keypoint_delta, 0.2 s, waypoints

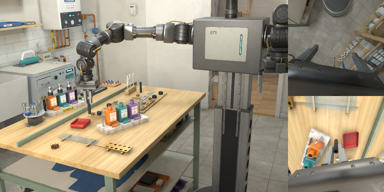R -321 540 1638, 0 100 0, -98 0 17, 15. L 515 373 1208, 0 100 0, 99 0 -12, 110. Base. Camera 709, -1 30 95, 100 3 0

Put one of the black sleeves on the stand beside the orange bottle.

R532476489493499498505499501 L500500500 B500500500
